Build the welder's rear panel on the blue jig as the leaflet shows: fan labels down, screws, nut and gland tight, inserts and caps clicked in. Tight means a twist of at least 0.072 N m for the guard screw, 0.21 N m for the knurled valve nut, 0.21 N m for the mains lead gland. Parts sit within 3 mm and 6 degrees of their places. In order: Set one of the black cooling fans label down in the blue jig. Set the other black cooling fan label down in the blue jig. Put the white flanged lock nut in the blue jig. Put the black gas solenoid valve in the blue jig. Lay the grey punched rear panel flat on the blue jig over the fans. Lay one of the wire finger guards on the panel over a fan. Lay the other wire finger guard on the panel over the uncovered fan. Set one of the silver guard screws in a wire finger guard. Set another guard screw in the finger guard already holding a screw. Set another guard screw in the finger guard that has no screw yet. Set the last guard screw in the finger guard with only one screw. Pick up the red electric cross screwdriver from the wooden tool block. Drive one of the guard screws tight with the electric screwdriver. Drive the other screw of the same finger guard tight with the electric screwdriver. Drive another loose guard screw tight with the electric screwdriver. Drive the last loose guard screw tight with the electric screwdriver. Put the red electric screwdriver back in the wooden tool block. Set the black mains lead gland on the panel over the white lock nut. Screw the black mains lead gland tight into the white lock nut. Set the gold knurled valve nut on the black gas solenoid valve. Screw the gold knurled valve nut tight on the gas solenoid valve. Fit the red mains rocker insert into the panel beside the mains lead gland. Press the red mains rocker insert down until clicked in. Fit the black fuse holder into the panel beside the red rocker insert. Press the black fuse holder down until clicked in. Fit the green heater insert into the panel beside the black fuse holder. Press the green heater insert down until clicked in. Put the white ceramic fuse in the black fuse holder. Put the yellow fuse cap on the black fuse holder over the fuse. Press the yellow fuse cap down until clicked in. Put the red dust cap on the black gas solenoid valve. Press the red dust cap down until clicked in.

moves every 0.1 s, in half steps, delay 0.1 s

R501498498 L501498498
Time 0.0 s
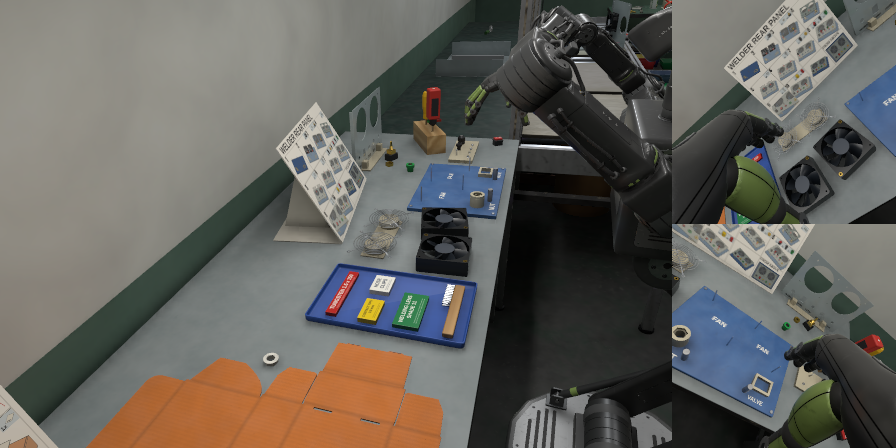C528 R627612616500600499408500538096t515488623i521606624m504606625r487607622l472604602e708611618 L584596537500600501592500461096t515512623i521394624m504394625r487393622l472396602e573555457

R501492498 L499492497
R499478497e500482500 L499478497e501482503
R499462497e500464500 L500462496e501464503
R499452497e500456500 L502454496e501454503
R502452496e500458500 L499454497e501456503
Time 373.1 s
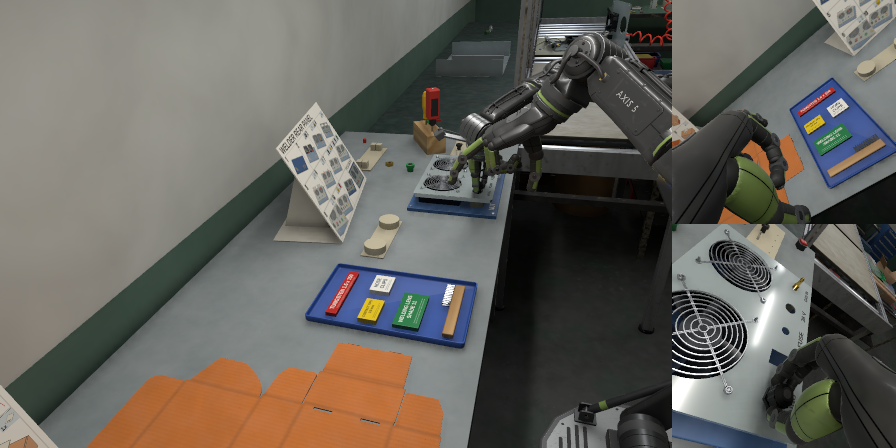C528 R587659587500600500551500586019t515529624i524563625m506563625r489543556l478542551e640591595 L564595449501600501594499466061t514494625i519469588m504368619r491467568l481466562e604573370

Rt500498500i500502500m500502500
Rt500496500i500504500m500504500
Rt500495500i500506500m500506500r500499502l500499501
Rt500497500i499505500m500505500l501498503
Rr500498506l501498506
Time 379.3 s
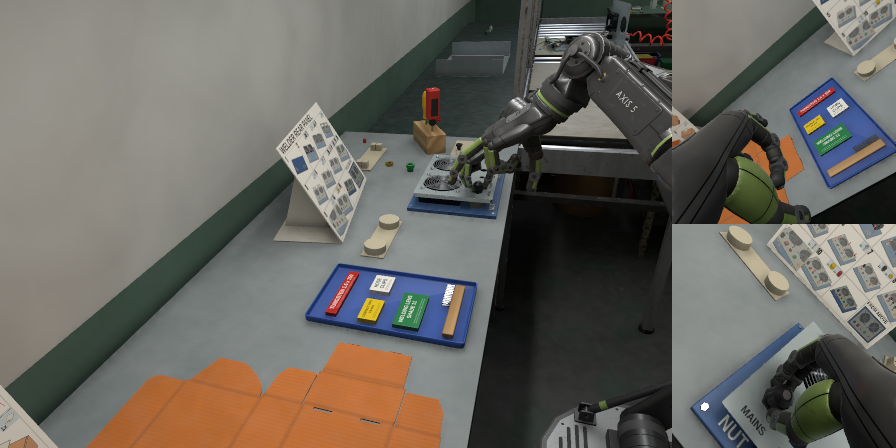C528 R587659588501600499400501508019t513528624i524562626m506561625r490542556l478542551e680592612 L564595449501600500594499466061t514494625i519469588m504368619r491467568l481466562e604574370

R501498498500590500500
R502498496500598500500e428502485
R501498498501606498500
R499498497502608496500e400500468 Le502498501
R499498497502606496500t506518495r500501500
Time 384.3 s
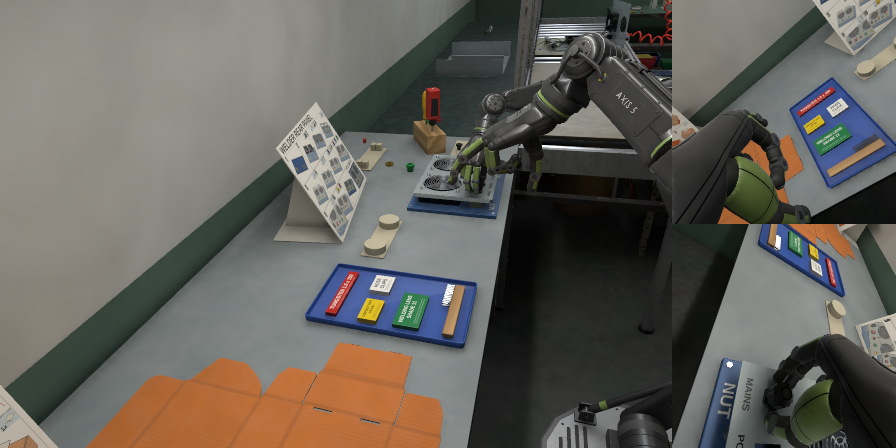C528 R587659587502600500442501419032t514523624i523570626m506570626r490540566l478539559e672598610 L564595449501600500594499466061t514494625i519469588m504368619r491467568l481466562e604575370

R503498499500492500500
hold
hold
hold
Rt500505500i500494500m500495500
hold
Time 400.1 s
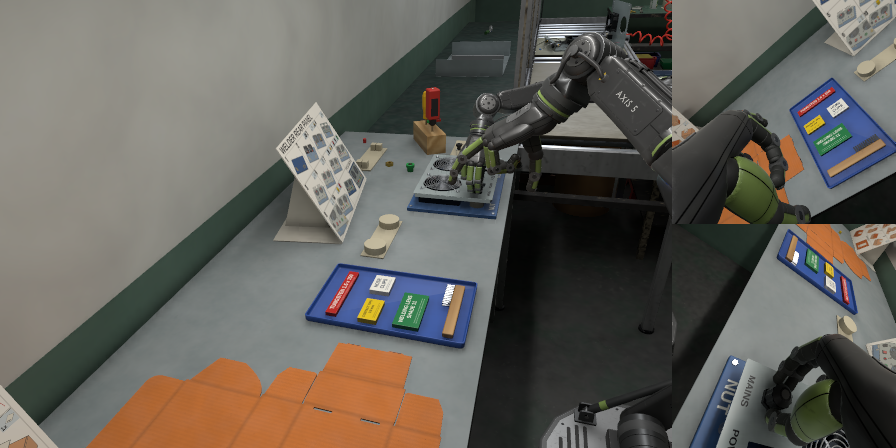C528 R587659587502600499449500414025t515526625i523567625m506566625r490540566l479539560e668599609 L563595449501600501594499466061t514494625i519469588m504368619r491467568l481466562e604573370

Rt500499500m500495500
Ri500496500m500495500
Rt501504499i500499500m500499499
Rt501511498i500497499m500497498r500500498l500501498
Rt502517496i499495498m500494497r500500497l501500497
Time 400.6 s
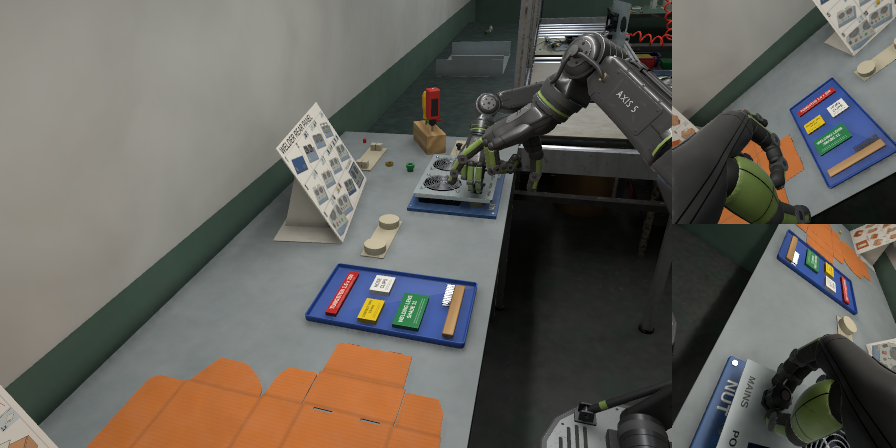C528 R587659587502600499449500414022t515526624i524564625m506562625r490540566l479539559e668599609 L563595449501600501594499466061t514494625i519469588m504368619r491467568l481466562e604573370

Ri499494498l501501497
Rt501516496i499493498m500492497r500500497l501501497
Ri499492498r500500497
R501498498500504500500r500500497l500500498
R503498499502536501500t502517495m499492497r500500497l500500498
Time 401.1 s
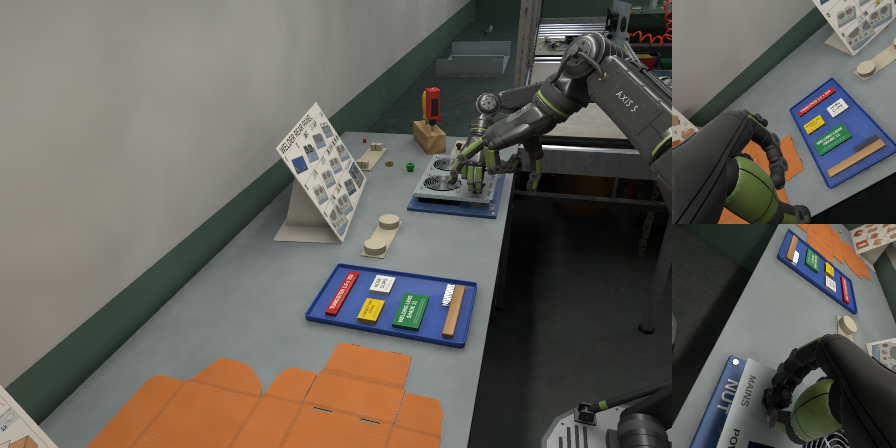C528 R587659587502600499448500414019t515528624i524564625m507562625r490540561l479540555e668599609 L564595449501600501594499466061t514494625i519469588m504368619r491467568l481466562e604573370

R503498499503572499500l500500498
R503498499500582500500r500501497l500501498e548478511
R503498499500578500500l500501498
R501498498500572500500
R501498498500568500500r499501499l500501499
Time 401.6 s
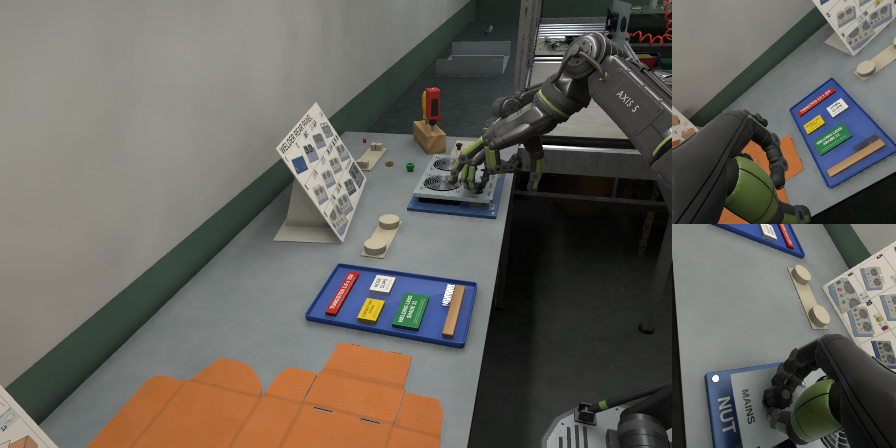C528 R587660588502600499408502460019t514528624i524563625m506562625r491541557l479541552e678595611 L564595449501600501594500466061t514494625i519469588m504368619r491467568l481466562e604574370

R502498496500568500500
R502498496500568500500
R502498496502574501500t504517495r500501499
R502498496503580499500
R501498498501588498500
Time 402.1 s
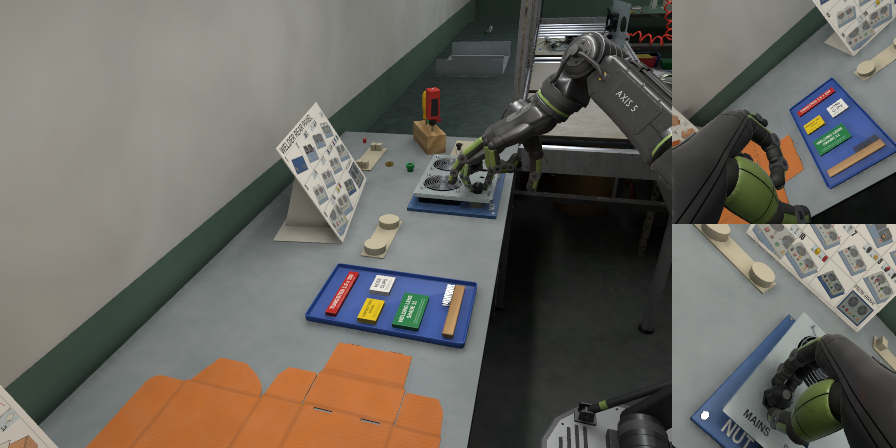C528 R587660588501600499403501524019t513529624i524563625m506562625r490542556l478542551e680594612 L564595449501600500594499466061t514494625i519469588m504368619r491467568l481466562e604574370

R499498497501596498500
R499498497503604499500
R499498497503606499500e407506473
R499498497501608498500
R498498499501608498500
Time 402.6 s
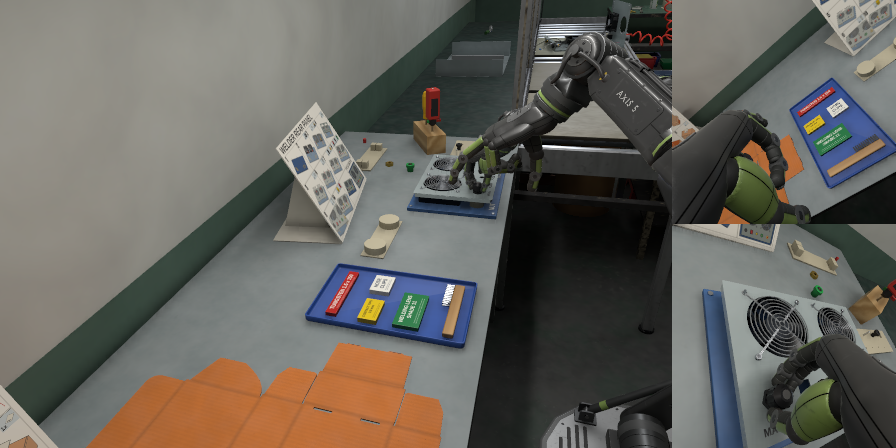C528 R587660588499600498459501591019t513528624i524563625m506562625r490542556l478542551e663597608 L564595449501600500594500466061t514494625i519469588m504368619r491467568l481466562e604574370

R499500497502608496500e414502456
R501500498502608496500e418472454
R501500498502598496500e429460454 Le500500500
R501498498501560498500t506517495
hold
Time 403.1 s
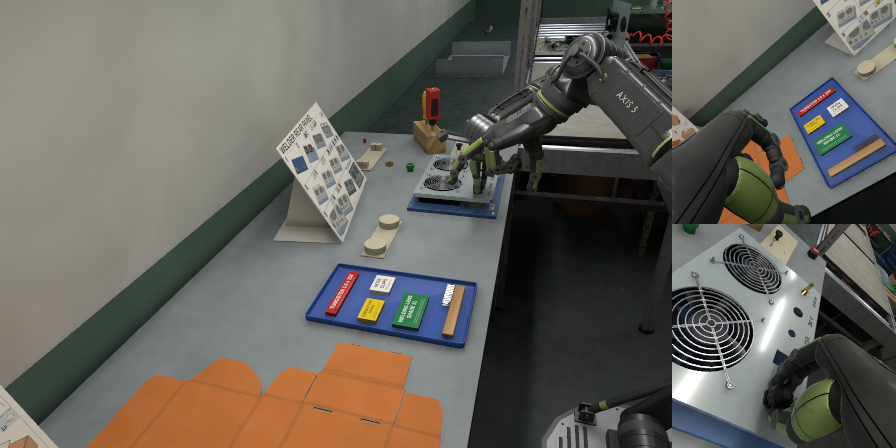C528 R587659587499600500548500588019t513529624i524563625m506562625r490542556l478542551e642594597 L563595449501600501594499466061t514494625i519469588m504368619r491467568l481466562e604574370

R500498500498504499500
hold
hold
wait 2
Ri498491497
hold
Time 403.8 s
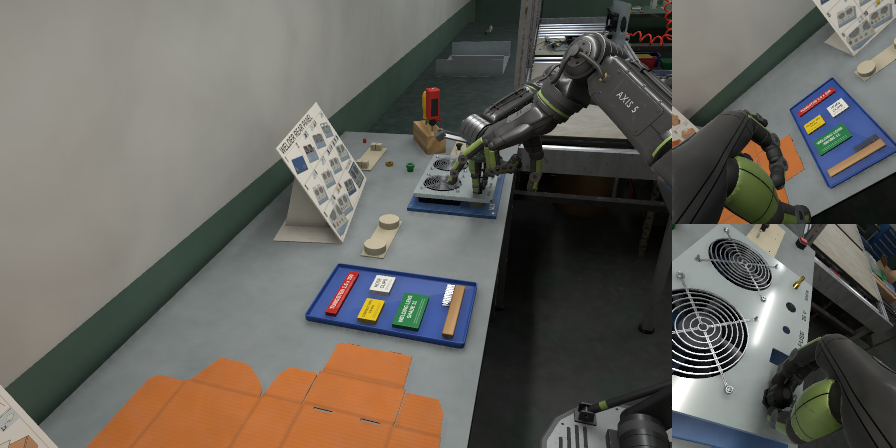C528 R588659587500600500552500586019t514529624i524564625m506562625r490542556l478542551e640594596 L564595449501600501594500466061t514494625i519469588m504368619r491467568l481466562e604574370

Rt504513497i499493498m500493498
Rt501505499i500497499m500497499e495492498
Rt500499500i501501500m500501500
Rt500497500i500503500m500503500e495488496 Le500500500
Rt500495500i500505500m500505500
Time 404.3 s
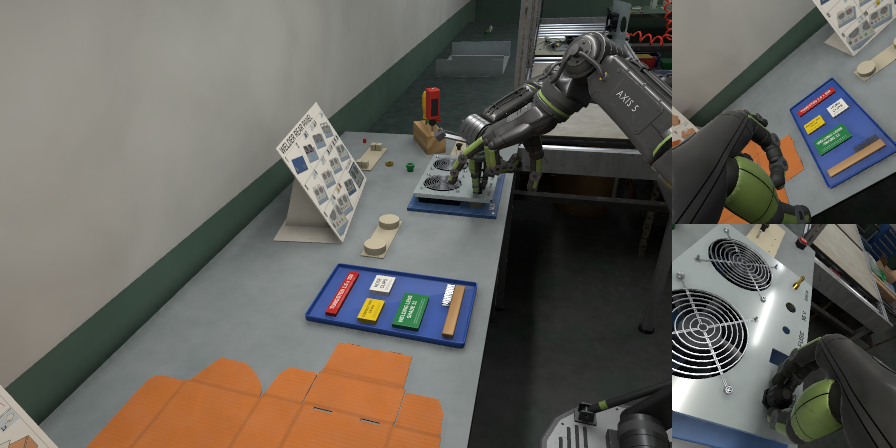C528 R587659587500600500552500586021t514528624i524564625m506563626r490542556l478542551e640592595 L564594449501600501594500466061t514494625i519469588m504368619r491467568l481466562e604573370

Rt501495500i500505500m500507500r500498503l500500502
Rt501498500m500506499r500498506l500499503
Rm500503500r500498506l501497504
Rr500500503l501498505
Rm500499500r500500502l500500503
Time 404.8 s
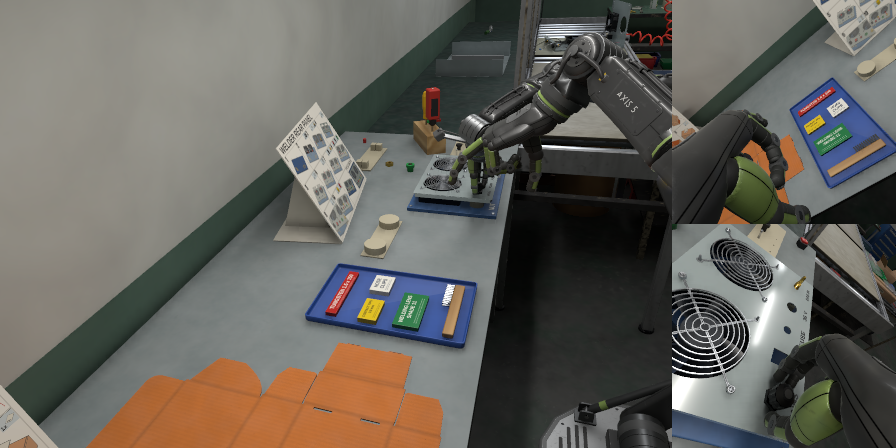C528 R587659587500600499551501586032t515523624i524570625m506571625r490540561l478540554e640591595 L563595449501600501594499466061t514494625i519469588m504368619r491467568l481466562e604574370

R503498499500496500500r500500502l500500503e500494500
R502498501500460500500r500500502e517484512
R504500502500420500500r500500502
R505500502500400500500r500500502l500500501
R504496502499396502500
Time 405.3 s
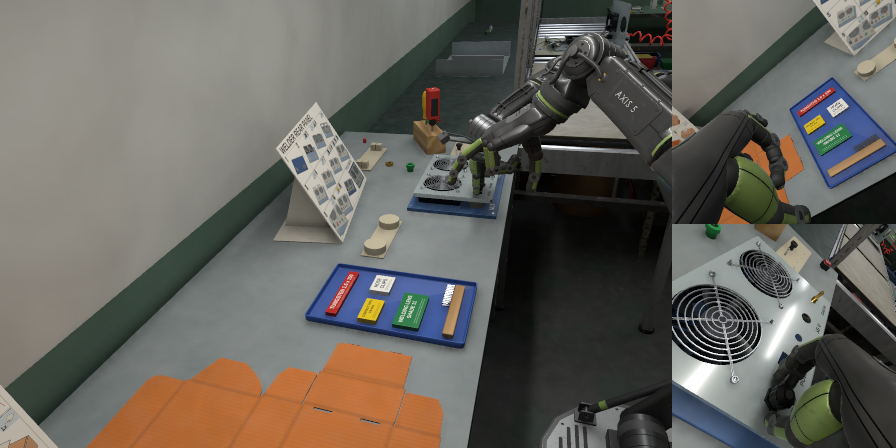C528 R587660587500600499524500597032t515523624i524570625m506570625r490540564l479539558e644589598 L563595449501600501594499466061t514494625i519469588m504368619r491467568l481466562e604573370

R502496501499394502500
R503498499499394502500
R500498500497394501500e589496532
R500498500497396501500
R502496501499402502500
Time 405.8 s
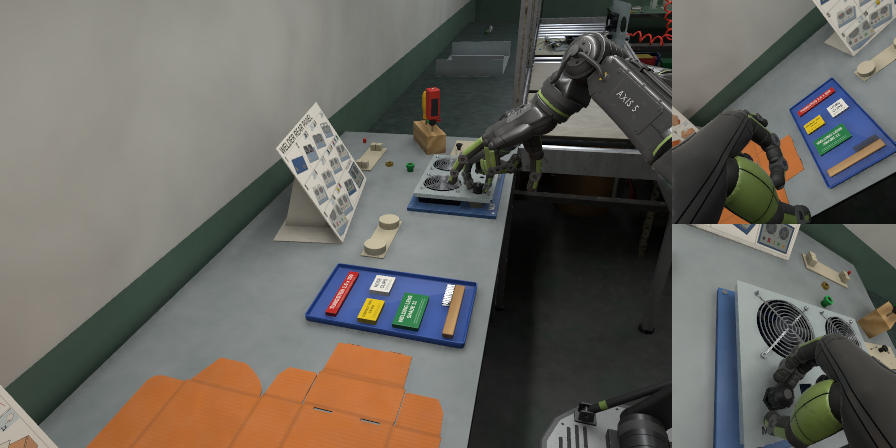C528 R587660587501600499433502574032t515523624i524570625m506570625r490540566l478539559e665587608 L564595449501600501594500466061t514494625i519469588m504368619r491467568l481466562e604573370

R502494501498410504500
R502498501497420501500e537494506
R499498502497430501500
R499496502499438502500
R501498503499440502500
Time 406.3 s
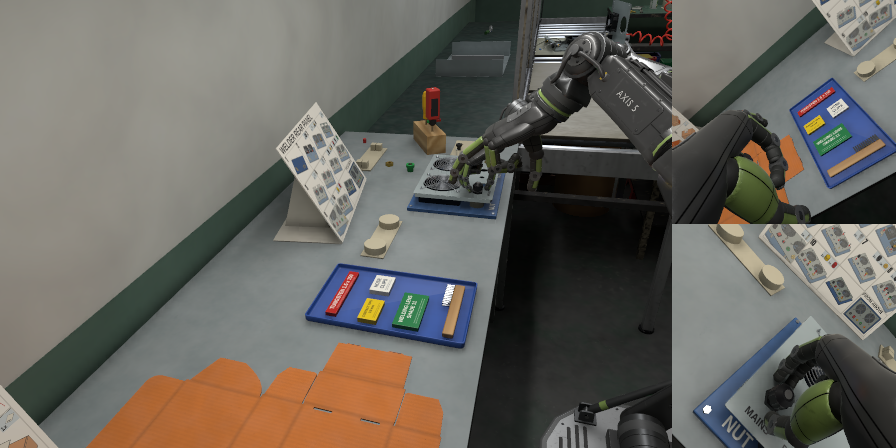C528 R587660587502600499400502503032t515523624i524570625m506570625r490540566l478539559e678587611 L564594449501600501594500466061t514494625i519469588m504368619r491467568l481466562e604574370

R500498500499440502500
R500498500499438502500e488534501
R501498498500436500500e487546500
R502498501499430502500e476550495 Le499502502
R501498498499416502500e454548490
